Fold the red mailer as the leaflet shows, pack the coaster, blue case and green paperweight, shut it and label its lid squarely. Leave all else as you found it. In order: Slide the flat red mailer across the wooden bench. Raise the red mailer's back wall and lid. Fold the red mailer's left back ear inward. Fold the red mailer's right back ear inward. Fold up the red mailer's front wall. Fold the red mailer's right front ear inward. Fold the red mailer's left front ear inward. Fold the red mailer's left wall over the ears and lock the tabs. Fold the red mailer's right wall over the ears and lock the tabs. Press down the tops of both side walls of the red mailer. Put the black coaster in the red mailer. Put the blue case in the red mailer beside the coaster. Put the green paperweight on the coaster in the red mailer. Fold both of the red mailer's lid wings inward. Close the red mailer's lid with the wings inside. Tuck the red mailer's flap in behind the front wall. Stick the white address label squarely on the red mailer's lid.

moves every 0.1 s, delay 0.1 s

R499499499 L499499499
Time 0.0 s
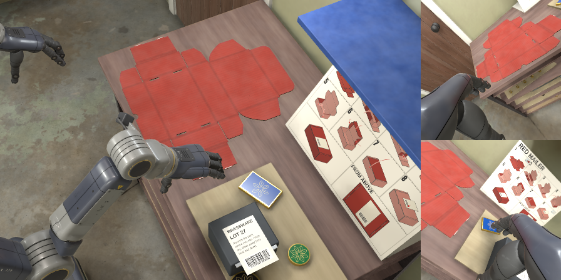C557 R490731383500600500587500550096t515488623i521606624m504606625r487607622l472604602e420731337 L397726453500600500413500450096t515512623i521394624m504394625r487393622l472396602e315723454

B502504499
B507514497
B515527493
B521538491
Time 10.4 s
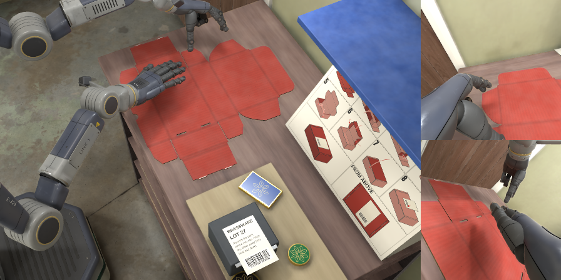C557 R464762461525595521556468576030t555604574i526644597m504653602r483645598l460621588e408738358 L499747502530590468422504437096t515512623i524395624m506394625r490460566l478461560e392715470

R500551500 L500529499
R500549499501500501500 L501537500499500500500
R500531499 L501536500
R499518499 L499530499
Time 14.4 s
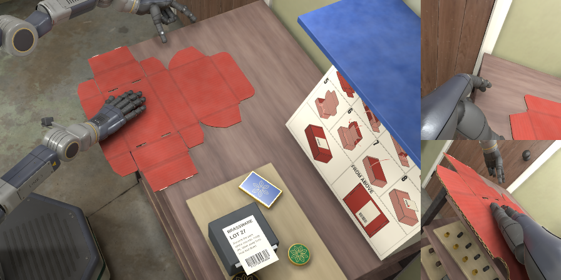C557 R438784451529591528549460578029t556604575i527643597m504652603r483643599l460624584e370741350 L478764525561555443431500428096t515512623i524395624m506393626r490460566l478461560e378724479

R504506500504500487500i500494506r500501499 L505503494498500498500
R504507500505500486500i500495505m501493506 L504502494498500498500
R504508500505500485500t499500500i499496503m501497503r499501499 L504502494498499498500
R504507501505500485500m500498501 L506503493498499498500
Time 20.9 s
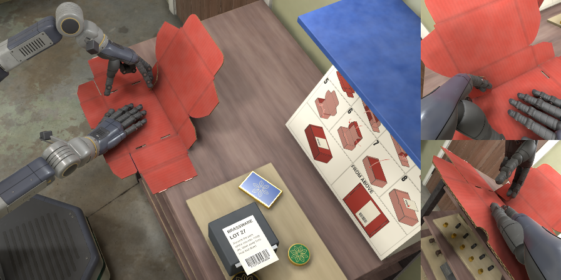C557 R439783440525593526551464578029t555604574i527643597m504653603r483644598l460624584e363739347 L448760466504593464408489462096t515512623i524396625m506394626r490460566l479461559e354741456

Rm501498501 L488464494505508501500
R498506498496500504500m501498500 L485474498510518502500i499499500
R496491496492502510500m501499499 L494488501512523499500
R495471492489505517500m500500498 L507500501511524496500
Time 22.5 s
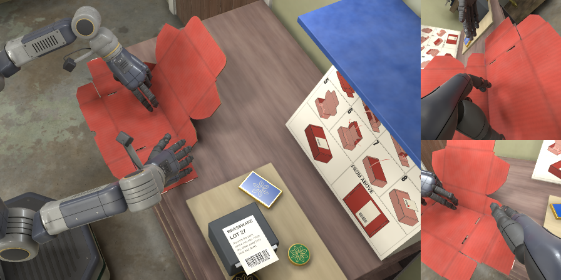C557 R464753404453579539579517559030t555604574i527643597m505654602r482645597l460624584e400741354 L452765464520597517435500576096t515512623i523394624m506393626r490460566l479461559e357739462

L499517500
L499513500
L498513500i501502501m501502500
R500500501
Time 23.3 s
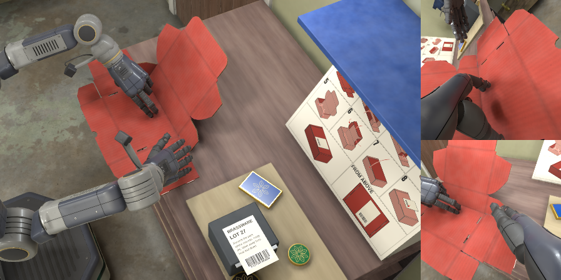C557 R464753404453579539579517559030t555604574i527643597m505654602r482645597l460624584e400741354 L453768464523596516437502578096t514513623i523393624m506393625r490460566l479461559e356739462

hold
R501501501 Lt503498501m501502501
Li503504502
R500501501
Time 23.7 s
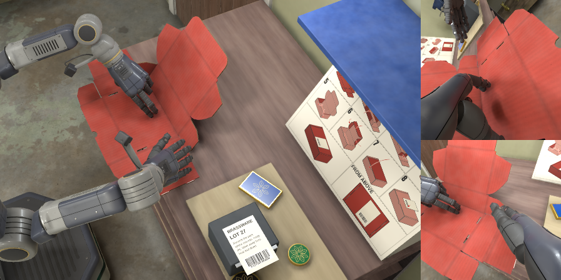C557 R464753404453579539579517559030t555604574i527643597m505654602r482645597l460624584e400741354 L453768464523596516437502578096t515513623i523393624m507393625r490460566l479461559e356739462

L497513500t503497501m500502501
Li503504501
Rt502500500i500499501l500501498
Rt516486508i499493508m500495505r500495505
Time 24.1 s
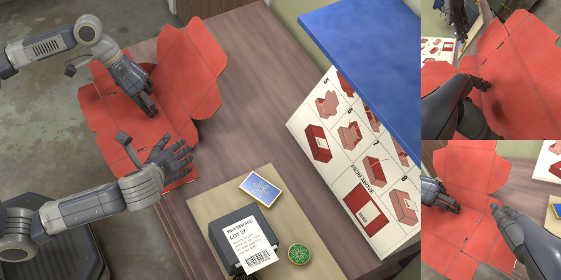C557 R464753404453579539579517559030t556603574i527643597m505654602r482645597l460624585e400741354 L453768464524596516437502578096t514514622i523395624m507394625r490460566l479461559e356739461

Rt522459526i498480518m501483514r502464522l501486512 Lt503495502
Rt505430542i498472522m501466520r505417512l508446518 Lt504495502
Rt465413542i498473517m501463517r507407469l516422491 Lt504494502m499500501
Rt445425524i499482509r505439449l515437460
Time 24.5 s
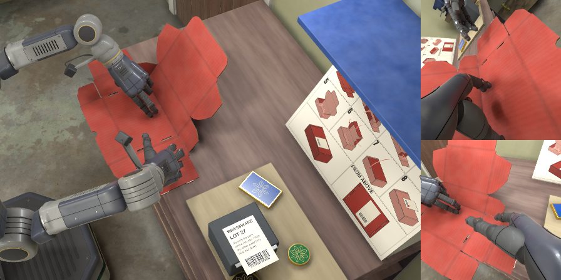C557 R464753404453579539579517559068t565534618i524615620m506620623r488558607l464563603e400741354 L453768464524596516437502578096t515514622i523395624m507394625r490460566l479461559e356739461

Rt456456506m501486502l515476460 Li503502501
Rt479478497m500494500l505497479 L497513501t504494502m499500501
Rt488492498i500499501r500500495l501500493
Rr500501497 Lt504494502
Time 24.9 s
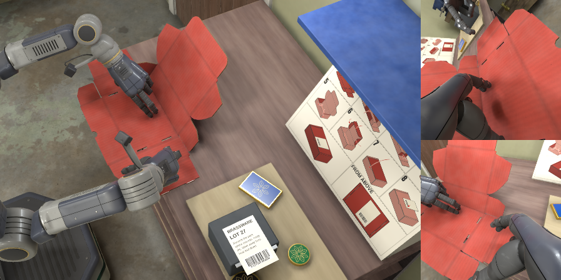C557 R464753404453579539579517559096t520489623i524606624m506606625r490539568l479539561e400741354 L453768464524596516437502578096t515513623i524394624m507394625r490460566l479461559e356739462

R502500501r500500498 Lt504494502
R520502508501499501500r500501499
R543504518502499502500e542487498
R556505524503499503500
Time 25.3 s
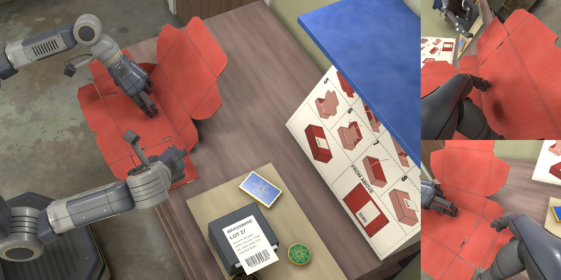C557 R473754408451578540578517561096t515488623i524606624m506606625r490540566l479539560e409738354 L453768464524596517437502578096t515513623i524393624m507393625r490460566l479461559e356739462

R555507526503500503500
R533513532504500502500 Lt504494502i503504501
R505519535504500501500
R485514520503502500500 Lt504493502m499501500
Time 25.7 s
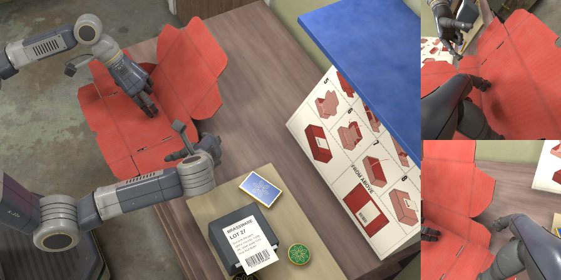C557 R487759421447573543576518563096t515488623i524606624m506606625r490540566l479539560e423731358 L453768464523596516437502578096t515513623i524393624m506393626r490460566l479461559e356739462

R476503498502505499500 Li503505502
R470495488499507496500 Li503506502
R464491489496506494500
R462490497493504493500
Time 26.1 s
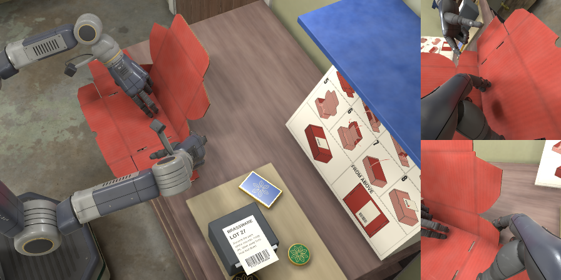C557 R475758419456577547582514555096t515488623i524608624m506606625r490540566l479539560e406739356 L453768464523596517437502578096t515512623i524392624m505394625r490460566l479461559e356739462

R464492506492501493500i500497501 Li503507503
R471493519492499493500 Lm501500500
R478494529492499493500 Li502508503
R486499536491499493500i501497501
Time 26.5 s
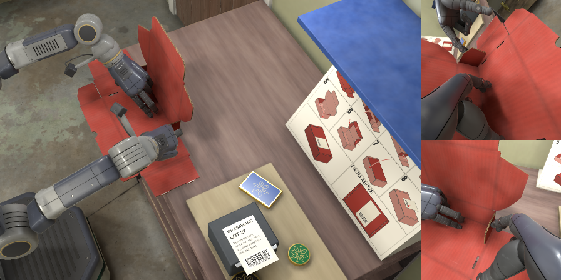C557 R462755425466586537584511552096t515488623i523606624m506606625r490540566l479539560e397741356 L453768464523596517437502578096t515513623i524394624m506394625r490460566l479461559e356739462

R493506539491499494500i502498501
R501514536492501495500
R505518531493503496500i501500500 Lt504494501m501500500
R500497517i500501500 Li502508503
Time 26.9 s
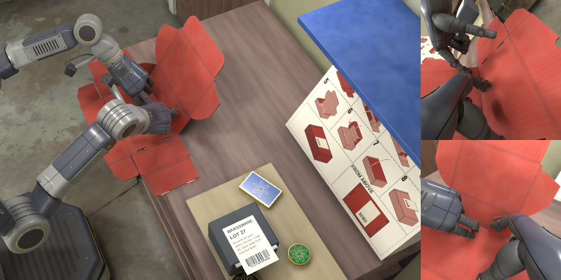C557 R461761440473593526586511550096t515488623i524604625m506606625r490540566l479539560e404740360 L453768464523596517437502578096t515513623i524393624m506394625r490460566l479461559e356739462

R491470501499501498500i500502499
R478476484502494492500 Lt504495501m501500500
R467500473504484485500 Li501509503
R463514469505480481500i499501500
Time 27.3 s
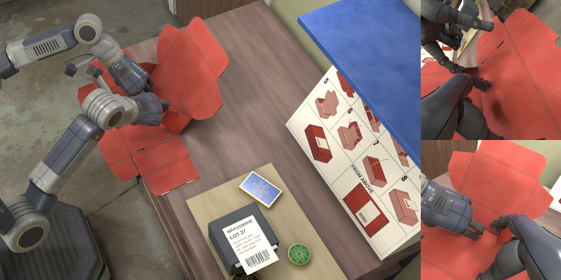C557 R453754435483595525581499558096t515488623i524605624m506606625r490540566l479539560e393742357 L453768464523596517437501578096t515512623i524393624m506393625r490460566l479461559e356739462

R463516470505480480500 Lt504496500
R464517473505480480500 Lt504497500
R465518475505479479500 Lt506497500
R466519476504479479500 Lt503496501
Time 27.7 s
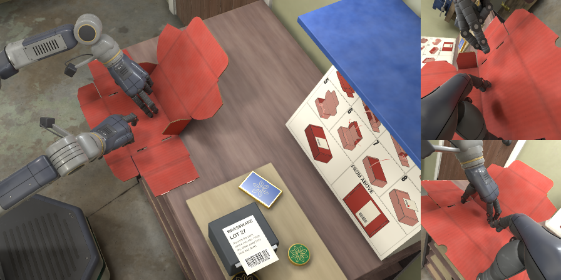C557 R438761423504595532555472579096t515488623i523606624m506606625r490540566l479539560e358738350 L453768464523596516437502578096t515512622i524393624m506393625r490460566l479461559e356739462

R467519477504480479500 Li501510503
R468519479504480480500e463477486 Lt504496501
R470520481504481481500e473480487
R472524487503488487500 Lt504496501
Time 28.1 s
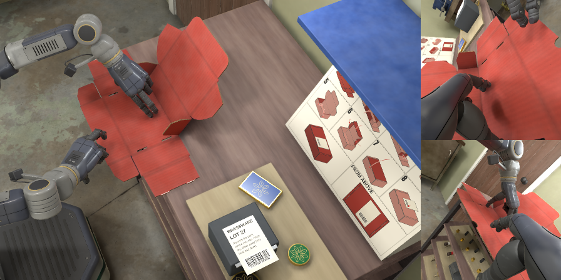C557 R424769414522588541519455587096t515488623i523606624m506606625r490540566l479539560e340728344 L453768464523596516437502578096t515511622i523393624m506393625r490460566l479461559e356739462

R474529493501495495500 Li502511503
R489534502
R507536510 Li502512504m501501501
R517525512
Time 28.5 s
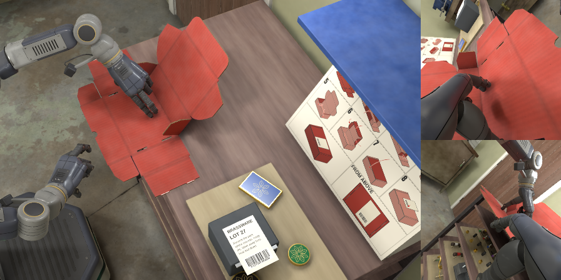C557 R419783414524587543513453587096t515488623i523606624m506606625r490540566l479539560e339727343 L453768464524596516437502578096t515512622i523393624m507393625r490460566l479461559e356739462

R518508510
R513482506
R508458504 Li502512503m500501500
R514451507499501500500
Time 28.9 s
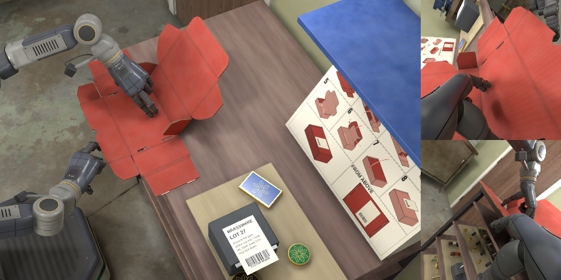C557 R424777417524587543513453588096t515488623i523606624m508602626r490540566l479539560e343730344 L453768464524596516437502577096t515512622i523394624m507394625r490460566l479461559e356739462

R523456512497501501500m499505499
R531469516495500501500m498507499 Li503513504
R534481517493500501500t500499500m498508499
R531492516491501502500m498508499
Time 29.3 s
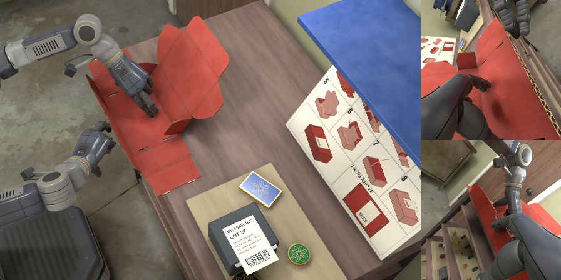C557 R436764422522591536513461591096t515488623i523606624m507603626r490540566l479539560e356737347 L453768464524596516437502577096t515512622i523394624m507394625r490460566l479461559e356739462

R525500514491501502500m498507499 Li503513504
R519504510494501501500m497508498 Lm500501501
R512505506m497509498
R498501499501501499500
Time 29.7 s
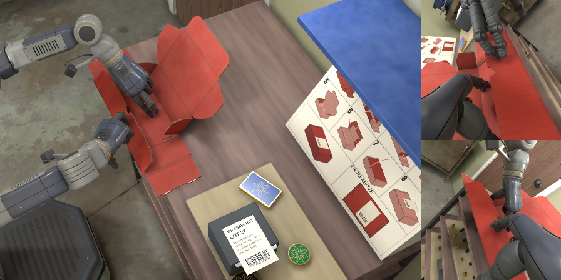C557 R444765426521594528514469594096t515487623i523606624m507608625r490540566l479539560e368741350 L453768464524596516437502577096t515512622i523394624m506394625r490460566l479461559e356739462

R484495492503501499500m497505499
R475496487504500499500m498503500 Li504512503
R471501484504500500500m499501500
R481504473503504504500m500499501e465486497
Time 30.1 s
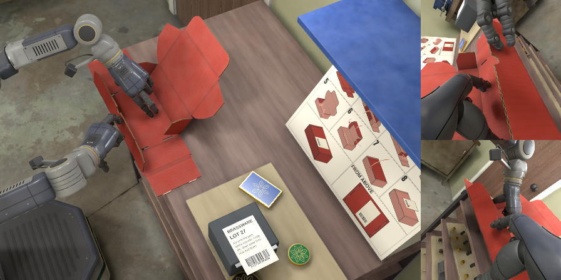C557 R434764421522592533514463592096t515487623i523606624m504612624r490540566l479539560e355736346 L453768464524596516437503577096t516512622i523394624m506394626r490460566l479461559e356739462

R496504460502508508500m501496501
R507505455502510510500m502495501 Li504513504
R512507455502510511500
R512516460501510511500
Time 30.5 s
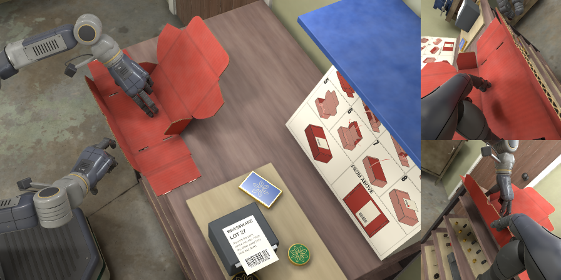C557 R435766403514593534531463587096t515487623i523606624m506607625r490540566l479539560e348733349 L453768464524596516437502577096t516512622i524394624m507394626r490460566l479461559e356739462

R512524468501510511500
R517516483502505509500
R525500498502498506500 Lm500500499
R530491506501495505500
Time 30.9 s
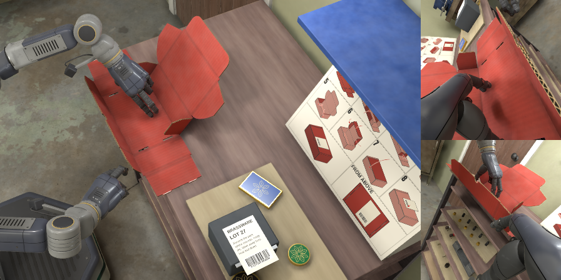C557 R442771394505593537542465584096t515487623i523606624m506607625r490540566l479539560e357738353 L453768464524596516437503577096t516512622i524395624m507394625r490460566l479461559e356739462

R530489509501494505500
R529491518501492507500
R527493528500490510500
R517494533498488511500
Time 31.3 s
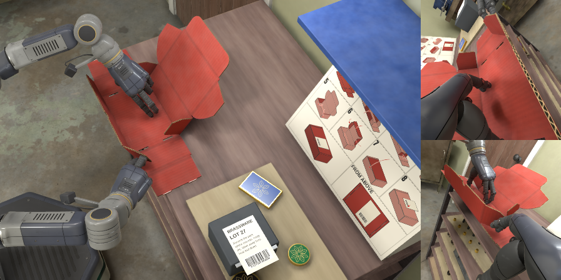C557 R454768402489592537535468588096t515487623i523606624m506606625r490540566l479539560e380743357 L453768464524596516437502577096t516512622i524395624m506394625r490460566l479461559e356739462

R505494533496488511500t500503501i500498501m500498500
R494495529493490509500t500511502i500491501m500489500
R486495524490491506500t500512501i501488500m500488500 Lm500500501
R483497517490491502500t500512500i501489500m500488500
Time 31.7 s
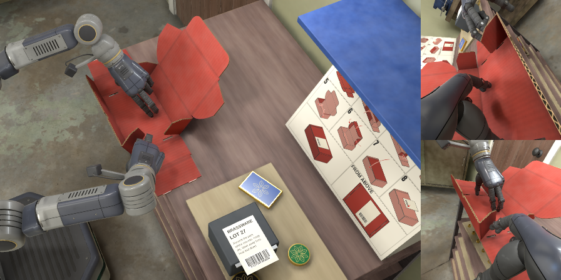C557 R453765414471593524524482596084t515497625i523595626m506597625r490540566l479539560e393742360 L453768464523596516437502577096t516512622i524395624m507394625r490460566l479461559e356739462

R483499511492491499500t500501500i501502500m500499500
R485500507494493497500t500513501i500495501m500492500r500500498l500500498
R489500503495495496500t501526499i500486500m500486499r500500497l500500497
R493501501496496497500t502538494i499479499m500480497r500500497l501500497
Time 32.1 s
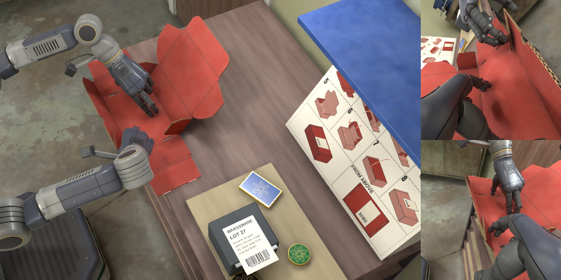C557 R447765417473595512513492599059t516513625i523589626m506586625r490540565l479539558e393742360 L453768464524596516437503577096t516512622i524395624m507394625r490460566l479461559e356739462

R496502501498497498500t499492499i501499499m500503500r500500502l500500502
R500486502t499479501r500500502l500500502 Li504511503
R504465503500499499500i502509499r500500502
R507461504i501505499
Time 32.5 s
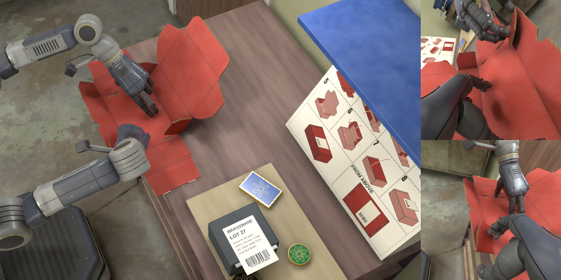C557 R447758418475596509510493599065t515508625i524588625m506588625r490540566l478539559e396741362 L453768464524596516437502577096t516512622i524395625m507394625r490460566l479461559e356739462

R507472503i500501500
R504485502
R502494501
Ri500499500 Li503509502
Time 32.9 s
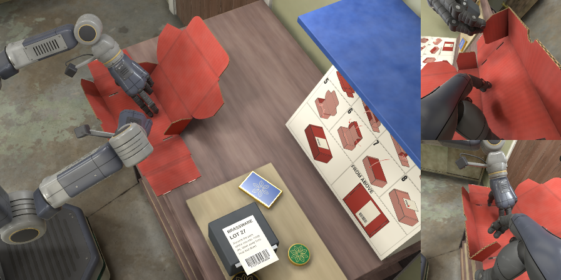C557 R449750419475596509510493599068t515505625i524589625m506588625r490540566l478539559e401740364 L453768464524596516437503577096t516512622i524395625m507394625r490460566l479461559e356739462

Lm499499499
Li503508502
Li504507502
Rt500506500i500492500m500493500 L496513501i504506501m500500501
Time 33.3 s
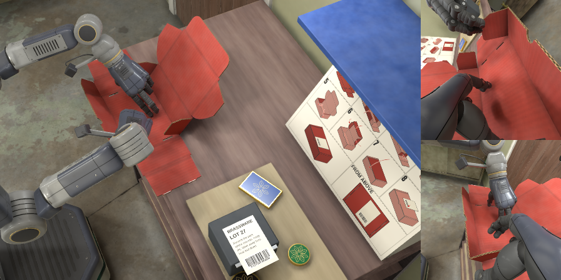C557 R449750419475596509510493599068t515505625i524589625m506588625r490540566l478539559e401740364 L453768464524596516437503577096t516512622i524395625m506393625r490460566l479461559e356739462

R500497500t500511500i500487500m500488500 L495513504502502503500
R500495501t500511500i500487500m500488500 L494513508t503495501i504505501
R500494501t500510500i500489500m500489500 L494513510501502503500i504504501
R500495501t500509500i500496500m500495500 L494503510500501503500
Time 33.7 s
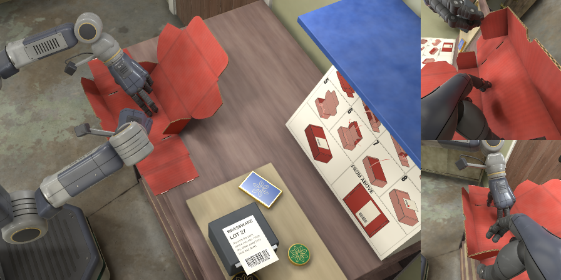C557 R449748419475596509510493599042t515517625i524573625m506575625r490540566l478539559e402740364 L453768466524596516439502579096t516511622i525394624m506393626r490460566l479461559e356739462

R501495501t500503500i500497500m500496500 L494480506497497502500i503504501m501501500
R501494509500498498500t500503500 L492457506494494501500
R502493529500494491500t500504499i499497500m500497499 L484447514493492500500t498501501i498495499
R504495545499490485500t500502500i500499500m500499500 L474456525492492499500t497503501i497493498
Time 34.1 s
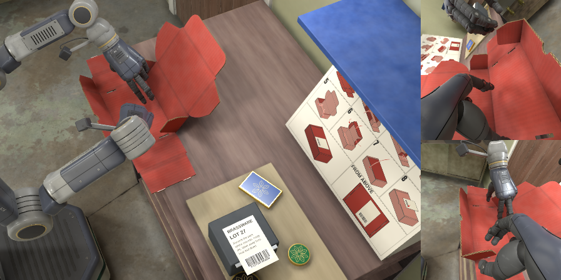C557 R450746425480598508505493600032t515523625i524570625m506570625r490540566l478539559e405739366 L448754470521597510433507574096t518508623i527401626m507394626r490460566l479461559e358739464

R507497551499488483500 L466472538492492499500i497493498
R511504548500488483500 L461486546492492500500t498502500
R514517539500488483500 L458495547492492500500
R513531528500489483500 L456502545492492499500
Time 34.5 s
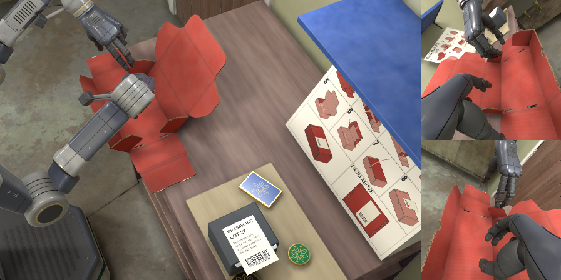C557 R456748445504600505485496599032t515523625i524570625m506570625r490540566l478539559e412735373 L432745488522597500425517563096t515512623i524394624m507394626r490460566l479461559e353739466

R506543516500489482500 L453509541492492499500
R499545506500490485500 L450516533492492499500
R498536501500495492500 L448527518492492500500
R499524499 L450536501492492500500
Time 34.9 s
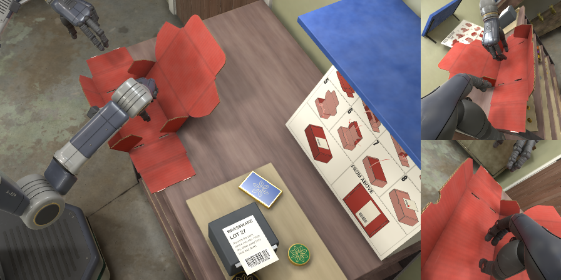C557 R458766450522597506472501596032t515523625i524570625m506570625r490540566l478539559e407738370 L411753502525596491418526551096t515512623i524394624m507394626r490460566l479461559e346741462

R499516498 L455543484492493500500
R500513497500500500500i500502501 L460546473492493499500
R500513497 L463547468492492499500
Ri501504502 L470540473494493500500
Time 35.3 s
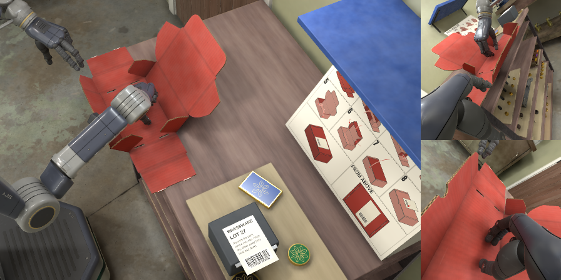C557 R458767451524597508472499596031t515523625i523568624m506570625r490540566l478539559e406738370 L392772491528594482413533537096t515512623i524394624m507394626r490460566l479461559e334742443

L485521486497497501500
Ri501505502 L497505496499499501500
Rt500500499i501506502 L501500500
Rt500501499
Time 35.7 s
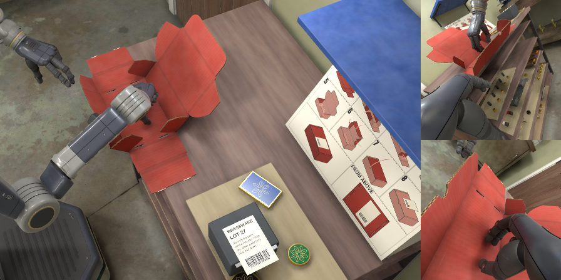C557 R458767451523597509472498596031t515523624i523567624m506570625r490540566l478539559e406738370 L388778488529594480412534533096t515512623i524394624m507394626r490460566l479461559e331741438

Ri501507502
Ri502508502
Ri502509502 L502500501
Rt500499501i502510503
hold
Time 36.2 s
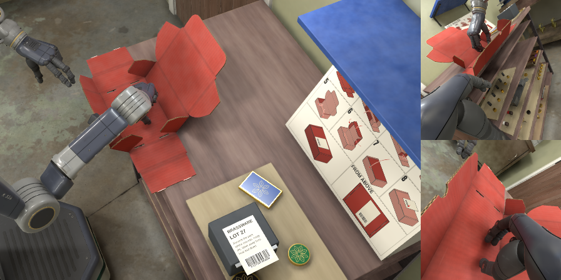C557 R458767451523597509472497596030t515523624i523567625m506570625r490540566l478539559e406738370 L388778488528594480412534533096t515512623i524394624m507394626r490460566l479461559e332742438

Ri502511502 L501499500
hold
Ri502512502 L502500499
L509500479500491500500
Ri502512502 L519498456500480500500
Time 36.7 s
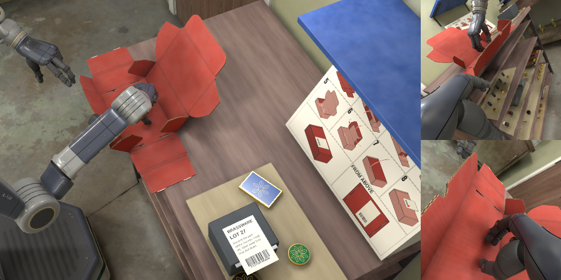C557 R458767451523597509472498596031t515523625i524568625m506570625r490540566l478539559e406738370 L389778487529594481411534531096t515512623i524394624m507394626r490460566l479461559e329740434

Ri502513502 L525490468498484500500
L527482500496496500500
Rt500500499i502512502 L527481520495503501500
L527482524494505501500m499500500
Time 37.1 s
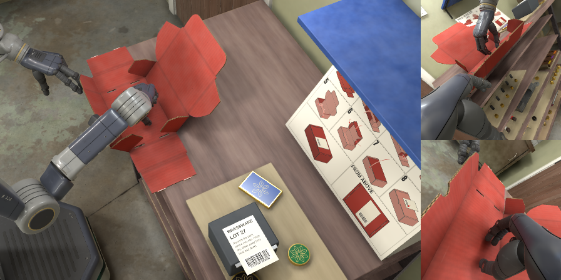C557 R458767450523597509472497596032t515523625i524570625m506570625r490540566l478539559e406738369 L400772479531593482407534516096t515512623i524394624m507394626r490460566l479461559e326740432

L533486516493508503500
L540491505492511505500
L537494494492512508500
Rt500500501 L528494485493511510500m500499499
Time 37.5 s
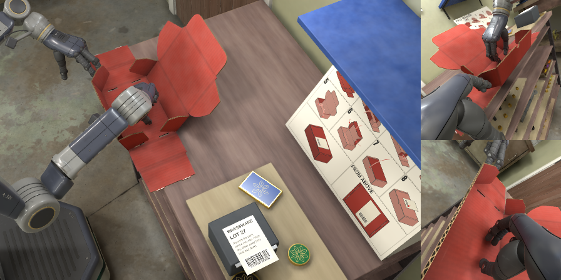C557 R458767451523597509472497596032t515523624i523571625m506570625r490540566l478539559e406738369 L414767483521592468408530525096t515512623i524396625m506394626r490460566l479461559e338743452

Ri503510502 L519495479497510511500i500497499
L512495475501510511500i501497499
L504497476504509509500
Ri503510502 L498499480506509506500i501498499
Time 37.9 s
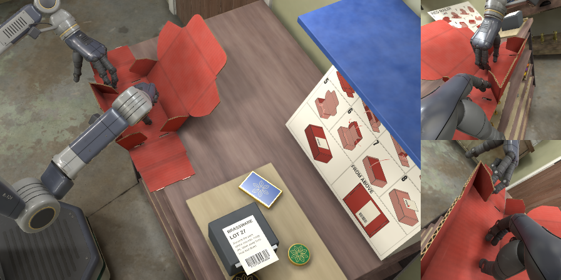C557 R459767451523597510472497596032t515523625i524571625m506570625r490540566l478539559e406738369 L421765474500593463409516539096t515512623i523394624m506394625r490460566l479461559e343742458

L495500486506507503500
Ri503509502 L495500491506505502500
L497492496
L501481501501501501500
